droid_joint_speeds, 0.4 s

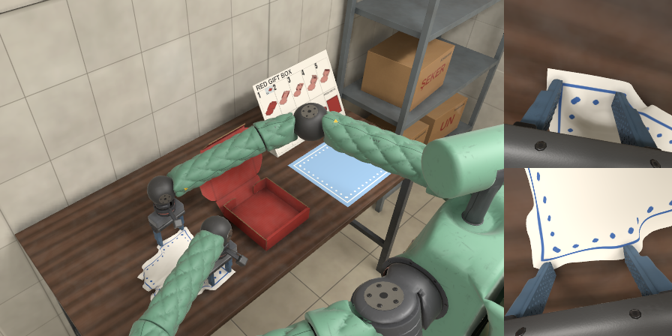R joints 92 -7 -110 64 -79 73 -115, 818 291 13, -1 0 -100, -7 100 0, 80. L joints 72 63 -86 128 76 -85 66, 582 279 13, 0 0 -100, -2 100 0, 59. Torso joints 608. Base. Camera -81 777 1214, 53 -51 -68, -70 -72 0

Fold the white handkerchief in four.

[-0.01, -0.01, 0.00, -0.04, 0.00, 0.00, -0.01, 0.27, 0.00, 0.00, 0.00, 0.00, 0.00, 0.00, 0.00, 0.47, 0.000, 0.000, 0.000, 0.000]
